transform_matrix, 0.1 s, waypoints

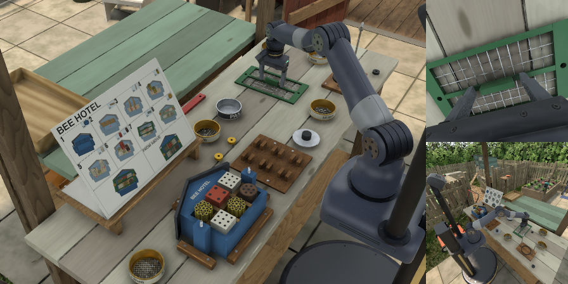R 613 -321 25, 0 0 -100, 100 4 0, 84. Base. Camera -117 1115 1139, 43 -60 -67, -81 -58 0
matrix: -0.045 0.999 -0.001 0.613 0.999 0.045 0.004 -0.321 0.004 0.000 -1.000 0.025; gripper: 0.084
base: 0.000 0.000 0.000

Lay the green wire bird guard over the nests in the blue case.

matrix: -0.059 0.998 0.002 0.613 0.998 0.059 0.003 -0.321 0.003 0.003 -1.000 0.022
base: 0.000 -0.001 0.000
